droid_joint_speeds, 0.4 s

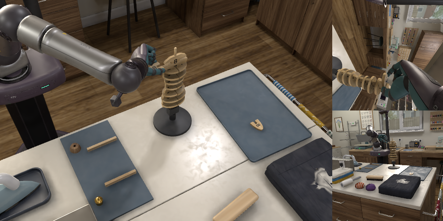R joints -13 46 26 56 -135 -97 11, 471 406 1197, -5 82 -56, -100 -4 4, 19, tips 14 25 124, 16 73 125, 6 44 67, -10 42 59, -22 41 54. Torso joints 714. Base. Camera 1212 6 1950, -57 33 -75, 49 87 1

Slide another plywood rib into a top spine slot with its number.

[-0.08, 0.02, -0.02, -0.08, -0.01, 0.03, 0.10, 0.96, 0.000, 0.000, 0.000, 0.000, 0.000, 0.000, 0.000, 0.000, 0.000, 0.000, 0.000, 0.000, 0.000, 0.000, 0.000, 0.000, 0.000, 0.000, 0.000]
